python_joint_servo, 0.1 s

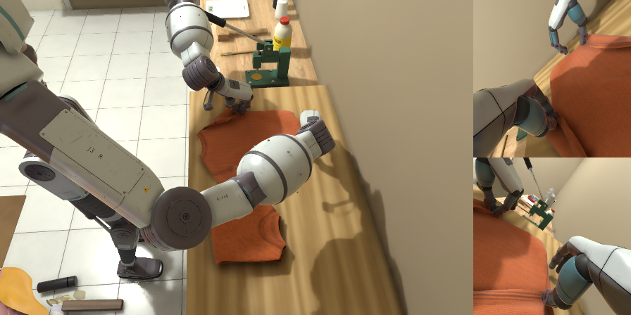R joints 56 29 -68 74 94 -39 -58, 726 8 32, 16 21 -96, 22 95 24, 50, tips 21 23 153, 30 93 155, 6 93 155. L joints 56 45 -92 119 9 -91 88, 505 166 25, 1 25 -97, -98 -17 -5, 0, tips 20 -55 151, 28 -66 154, 6 -61 154. Torso joints 568. Base. Camera 437 -731 922, 4 60 -80, 100 -7 0
right.servo_j([0.975, 0.505, -1.189, 1.292, 1.635, -0.681, -1.016])
right.gripper.move(0.050)
right.move_thumb(0.021, 0.023, 0.153)
right.move_index(0.030, 0.093, 0.155)
right.move_middle(0.006, 0.093, 0.155)
left.servo_j([0.984, 0.788, -1.614, 2.081, 0.159, -1.597, 1.536])
left.gripper.move(0.000)
left.move_thumb(0.020, -0.055, 0.151)
left.move_index(0.028, -0.066, 0.154)
left.move_middle(0.006, -0.061, 0.154)
torso.move(0.568)
base.move(0.000, 0.000, 0.000)

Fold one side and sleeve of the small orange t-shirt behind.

right.servo_j([0.972, 0.502, -1.186, 1.285, 1.640, -0.681, -1.025])
right.gripper.move(0.052)
right.move_thumb(0.022, 0.020, 0.154)
right.move_middle(0.006, 0.093, 0.154)
left.servo_j([0.974, 0.817, -1.615, 2.099, 0.150, -1.586, 1.537])
left.gripper.move(0.001)
left.move_thumb(0.025, -0.080, 0.140)
left.move_index(0.029, -0.047, 0.146)
left.move_middle(0.007, -0.053, 0.150)
